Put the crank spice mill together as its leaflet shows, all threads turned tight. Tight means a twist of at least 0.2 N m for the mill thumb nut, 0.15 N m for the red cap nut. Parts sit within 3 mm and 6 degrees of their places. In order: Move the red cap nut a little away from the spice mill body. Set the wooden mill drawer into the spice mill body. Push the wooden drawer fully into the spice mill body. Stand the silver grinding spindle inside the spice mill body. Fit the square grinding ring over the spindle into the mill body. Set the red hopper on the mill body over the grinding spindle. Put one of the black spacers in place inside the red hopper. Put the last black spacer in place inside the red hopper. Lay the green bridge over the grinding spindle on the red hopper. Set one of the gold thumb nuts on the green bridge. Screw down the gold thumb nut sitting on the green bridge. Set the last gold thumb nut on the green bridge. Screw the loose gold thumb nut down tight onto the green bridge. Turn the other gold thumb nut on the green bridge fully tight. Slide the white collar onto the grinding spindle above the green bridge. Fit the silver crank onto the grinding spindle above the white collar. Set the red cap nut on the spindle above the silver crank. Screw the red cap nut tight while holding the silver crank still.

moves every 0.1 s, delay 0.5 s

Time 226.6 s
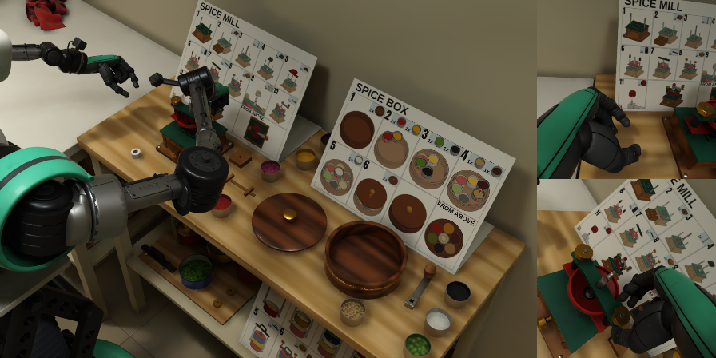C546 R465771561500600500519500598035t515521625i524571625m506571625r490540566l479539559e471715453 L411774594560573468452500412015t515474624i515431625m507457574r490459566l479461559e301714547

R500500499t500506500i500495500m500495500
Rt500511500i500489500m500489500
Rt500512500i500488500m500488500
Rt500503499i499500499m500500499
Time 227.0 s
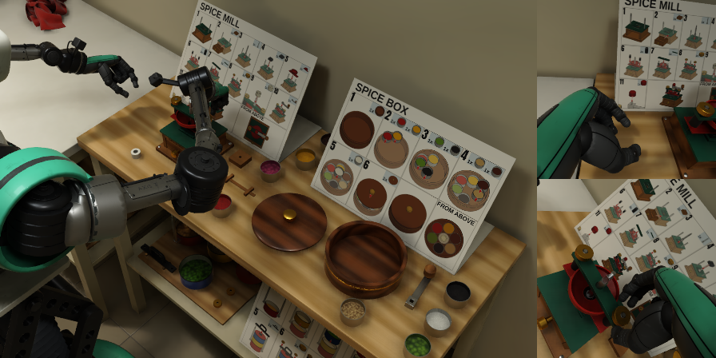C546 R465771561500600500520500598034t515522624i524571625m506571625r490540566l478539560e471715453 L411774594560573468452500412015t515474624i515431625m507457574r490459566l479461559e301714547

Rt502515495i498497498m500498497r500501498l501501498
Rt504529488i498489495m500491494r500500497
Rt505536483i498484494m500486493r500500497l501500497
Rt504534484i498484494r500500497l500500498
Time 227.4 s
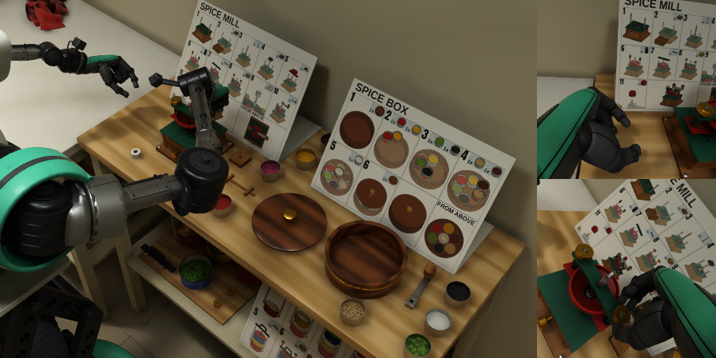C546 R465771561500600500520500598020t515528625i524563626m506563626r490540566l478539560e472715453 L411774594560573468452500412015t515474624i515431625m507457574r490459566l479461559e301714547

Rt504535483i497481493m499484493r500500497l500500498
Rt504535484r500500497l500500498
Rr500500497l501501498
Rl501501498
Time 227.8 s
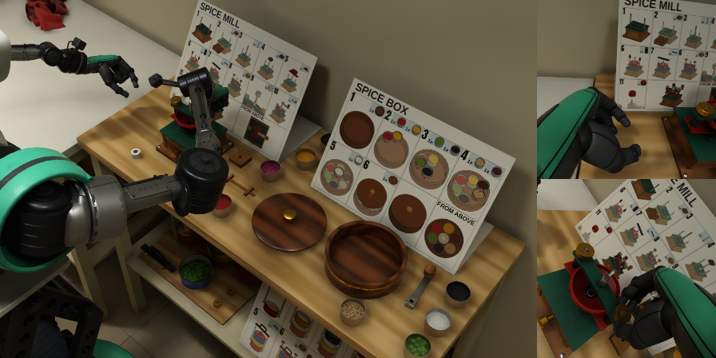C546 R464771560500600500520500598018t515530624i524564625m506563624r490540564l479540558e472715453 L411774594560573468452500412015t515474624i515431625m507457574r490459566l479461559e301714547

R500499501500502500500t505536483i496483494r500501497l500501498
R500499501500507500500e499497504
R500499501500510499500l500500498
R501499501500512499500
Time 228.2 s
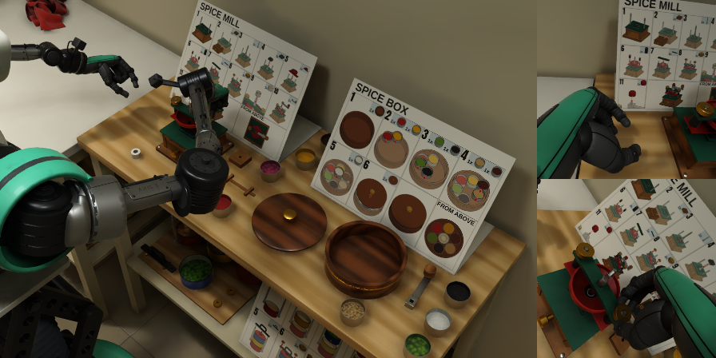C546 R464771560500600500520500598017t515530624i525563624m506562624r490540560l479540555e472715453 L411774594560573468452500412015t515474624i515431625m507457574r490459566l479461559e301714547

R501499501500512500500i498482493r499501499l500501499
R502499501500513500500
R502499501500513500500
R501499501500512500500r500502499
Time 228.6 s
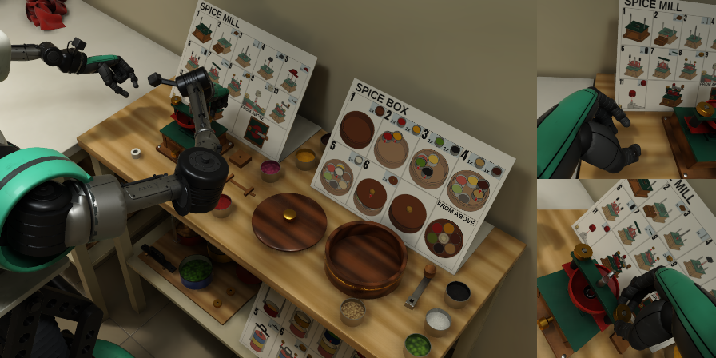C546 R464771560499600500525500597017t514530624i523563625m506562624r490541557l479541553e472715453 L411774594560573468452500412015t515474624i515431625m507457574r490459566l479461559e301714547

R502499501500512500500
R502499500500513500500
R502499500500513499500t510536483i496484494
R502499500500513499500
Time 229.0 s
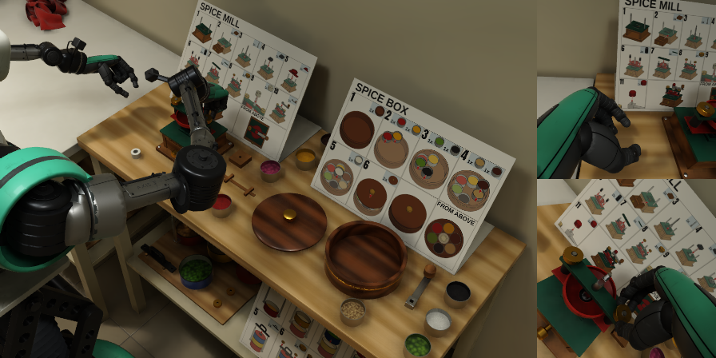C546 R464771560500600500540500591017t513530624i525562625m506562624r490542557l478542551e471714454 L411774594560573468452500412015t515474624i515431625m507457574r490459566l479461559e301714547

R502499500500512500500
R503499500500512500500e495497507
R503499500500513500500
R503499500500513500500
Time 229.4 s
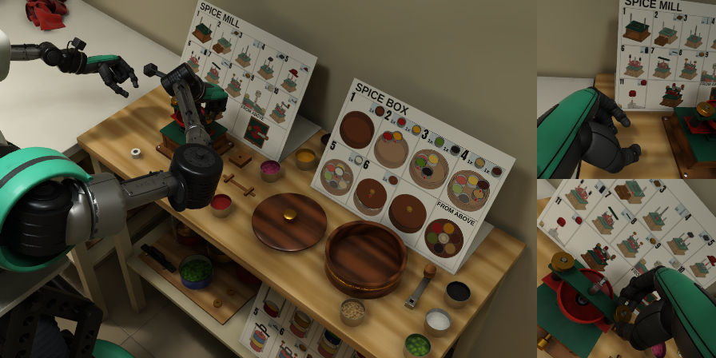C546 R464771560499600500555500584016t511531624i525562625m506563624r490543556l478542551e469715456 L411774594560573468452500412015t515474624i515431625m507457574r490459566l479461559e301714547

R503499499500513500500
R503499499500513499500
R503499499499511499500
Rt511536483i497482493
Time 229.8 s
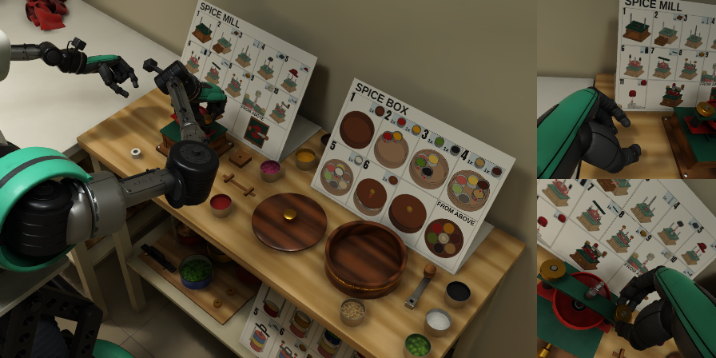C546 R464771560500600500567500574017t512530624i524562625m506562624r490543556l478542551e467715458 L411774594560573468452500412015t515474624i515431625m507457574r490459566l479461559e301714547

hold
R502499499500501500500
hold
hold
